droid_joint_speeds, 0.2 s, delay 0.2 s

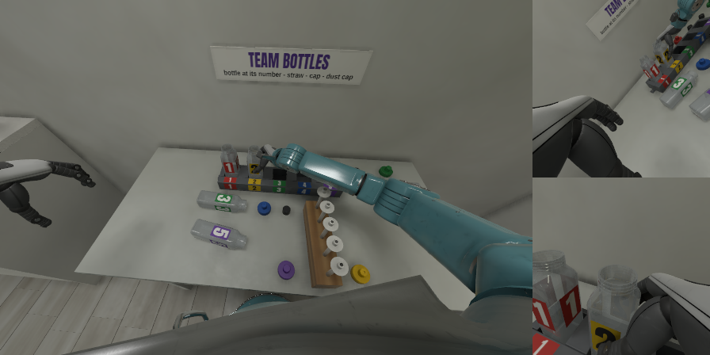R joints 51 25 -64 80 23 -44 87, 605 -60 101, 15 56 -81, 97 -26 0, 50, tips 15 12 124, 21 77 125, 4 78 125. L joints 113 96 -103 125 88 -57 5, 397 373 293, 0 0 -100, -90 43 0, 85, tips 15 3 124, 21 -97 125, 4 -97 125. Torso joints 353. Base. Camera 127 -13 622, 61 -11 -78, -18 -98 0

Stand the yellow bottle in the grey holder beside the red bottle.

[0.00, 0.01, 0.00, 0.02, 0.00, -0.02, 0.00, 0.45, -0.005, -0.070, 0.005, 0.001, 0.044, 0.005, 0.000, 0.034, 0.005, 0.00, 0.00, 0.00, 0.00, 0.00, 0.00, 0.00, 0.12, 0.000, 0.000, 0.000, 0.000, 0.000, 0.000, 0.000, 0.000, 0.000, 0.000, 0.000, 0.000, 0.00]
